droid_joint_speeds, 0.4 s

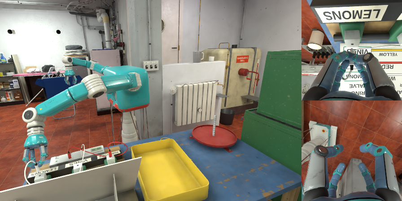R joints 56 93 -33 111 105 -104 158, 377 -435 288, 0 0 -100, -54 -84 0, 48, tips 0 -31 123, 31 0 123, 0 30 123, -30 0 123. L joints 90 55 -110 62 80 -76 67, 589 513 125, 6 58 -81, -78 -48 -40, 4, tips 0 3 120, 5 0 122, 0 -14 120, -15 0 120. Torso joints 422. Base. Camera 436 1238 569, -45 -84 -30, -88 48 -3

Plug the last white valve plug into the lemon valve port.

[0.00, 0.00, 0.00, 0.00, 0.00, 0.00, 0.00, 0.62, 0.000, 0.000, 0.000, 0.000, 0.000, 0.000, 0.000, 0.000, 0.000, 0.000, 0.000, 0.000, -0.06, 0.00, 0.01, 0.00, -0.02, 0.06, 0.03, 1.00, 0.000, 0.000, 0.000, 0.000, 0.000, 0.000, 0.000, 0.000, 0.000, 0.000, 0.000, 0.000, 0.000, 0.000, 0.000, 0.000]
